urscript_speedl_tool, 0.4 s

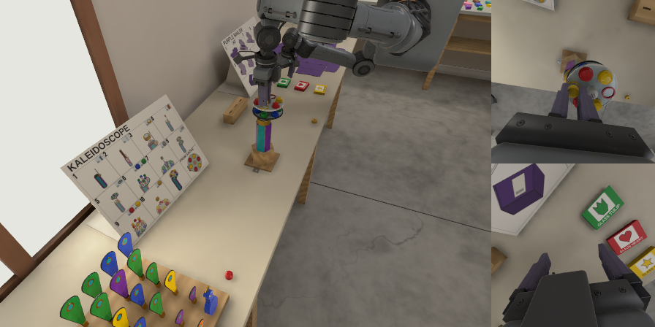R 178 685 1403, -11 98 15, 84 1 55, 94. L 60 511 884, 0 100 0, 39 0 92, 20. Base. Camera 778, 0 67 74, 100 1 0

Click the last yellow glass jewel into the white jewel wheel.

speedl(in_tool([0.000, 0.000, 0.000, 0.00, 0.00, 0.00]), a=5) # right
rq_move(0) # right
speedl(in_tool([-0.001, 0.000, 0.035, 0.00, 0.00, 0.00]), a=5) # left
rq_move(254) # left
set_base([0.000, 0.000, 0.000])
